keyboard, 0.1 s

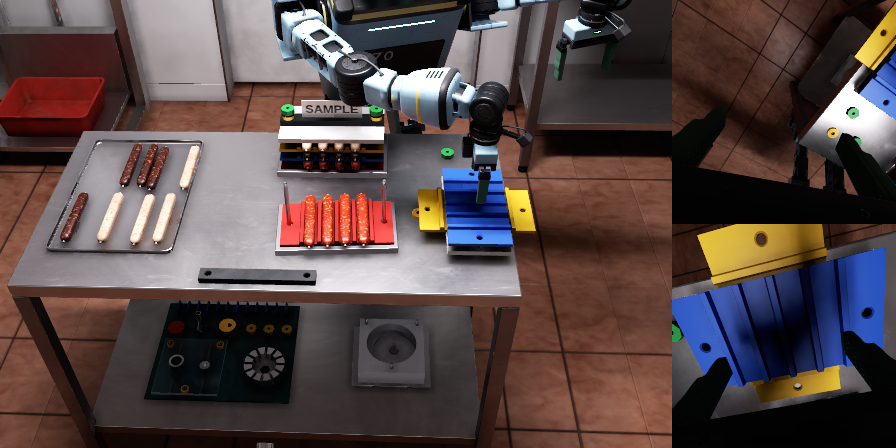R 289 1100 1295, -1 100 0, -5 0 -100, 110. L 534 937 1486, 0 100 -1, -96 0 -29, 110. Base. Camera 1228, -2 69 73, 100 3 0

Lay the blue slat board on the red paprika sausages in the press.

R> d1 f12 w1
